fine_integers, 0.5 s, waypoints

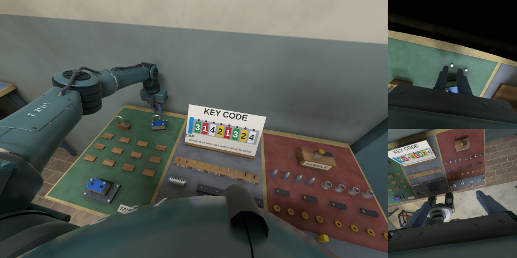R 336 -245 1371, 0 0 -100, 0 -100 0, 110. L 620 332 905, 1 0 -100, -1 -100 0, 21. Base. Head 14 48. Camera 106 19 1410, 65 16 -74, 24 -97 0
33634,-24514,137119,-31411,11,-13,11000,62023,33155,90465,31366,-97,155,2124,0,0,0,2459,8370

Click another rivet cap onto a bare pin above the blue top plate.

33633,-24511,137120,-31411,12,-14,11000,61732,33238,86809,31383,-93,128,2124,-4,25,1,2447,8359
